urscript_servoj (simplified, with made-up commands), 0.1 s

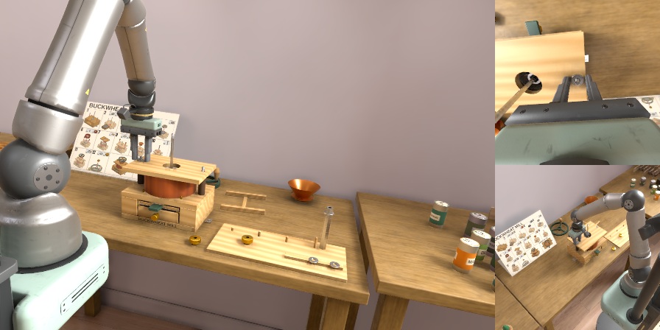R joints 25 21 33 116 -15 47 17, 480 21 172, 1 0 -100, 2 100 0, 31. Torso joints 517. Base. Camera -475 -470 499, 94 16 -30, 20 -98 10
servoj([0.4440, 0.3640, 0.5806, 2.0215, -0.2684, 0.8226, 0.3054])
rq_move(184)
set_torso([0.517])
set_base([0.000, 0.000, 0.0000])

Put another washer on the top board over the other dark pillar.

servoj([0.4557, 0.3384, 0.5906, 2.0093, -0.2462, 0.8556, 0.2860])
